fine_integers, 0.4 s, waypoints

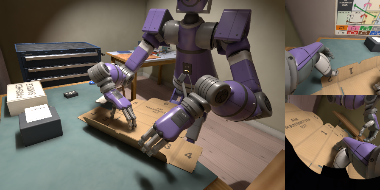R 475 -79 27, 1 3 -100, -8 100 3, 96, tips 15 -12 123, 21 106 124, 4 107 125, -13 107 122. L 586 128 107, 5 -55 -84, -100 -4 -4, 42, tips 15 -19 124, 21 -75 125, 4 -75 125, -12 -76 122. Base. Camera 917 334 419, -74 -53 -41, -60 80 5
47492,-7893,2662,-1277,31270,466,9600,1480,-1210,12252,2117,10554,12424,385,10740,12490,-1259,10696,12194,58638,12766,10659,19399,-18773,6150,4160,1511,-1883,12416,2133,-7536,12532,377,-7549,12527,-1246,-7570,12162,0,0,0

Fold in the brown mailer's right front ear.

47507,-7926,1305,-926,31374,-30,8832,1581,-792,12341,2114,10570,12457,-115,10040,12790,-1254,10616,12195,61774,18170,9591,17760,-17823,8403,4182,1540,-1843,12466,2124,-7562,12527,374,-7534,12522,-1248,-7552,12158,36,-60,4
